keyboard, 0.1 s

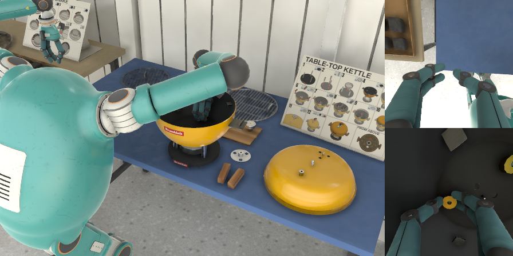R 39 865 1331, 2 100 1, -51 2 -86, 17, tips 0 -18 146, 12 13 146, -12 19 147. L -565 735 1561, 1 100 0, 87 0 -49, 14, tips 0 16 145, 12 -15 146, -12 -15 146. Base. Camera 987, 0 57 82, 100 1 0

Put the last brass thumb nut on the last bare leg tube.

R> d1 e12 x15
